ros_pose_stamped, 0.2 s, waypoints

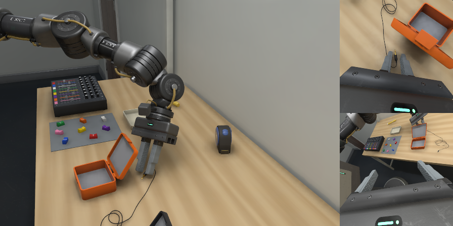R 451 -118 1078, 6 81 -58, 93 -26 -28, 110. L 714 202 819, -1 -59 -81, -97 21 -14, 22. Camera 1036 -353 1276, -37 82 -43, 91 41 -1
right_pose: {position: {x: 0.4506, y: -0.1181, z: 1.0777}, orientation: {x: -0.745, y: -0.486, z: -0.276, w: 0.365}}
right_gripper: {position: 0.1100}
left_pose: {position: {x: 0.7144, y: 0.2018, z: 0.8186}, orientation: {x: 0.578, y: -0.754, z: 0.243, w: 0.195}}
left_gripper: {position: 0.0223}

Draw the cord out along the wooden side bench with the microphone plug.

right_pose: {position: {x: 0.4504, y: -0.1182, z: 1.0777}, orientation: {x: -0.745, y: -0.486, z: -0.276, w: 0.365}}
left_pose: {position: {x: 0.7144, y: 0.2026, z: 0.8184}, orientation: {x: 0.578, y: -0.754, z: 0.243, w: 0.195}}
left_gripper: {position: 0.0003}
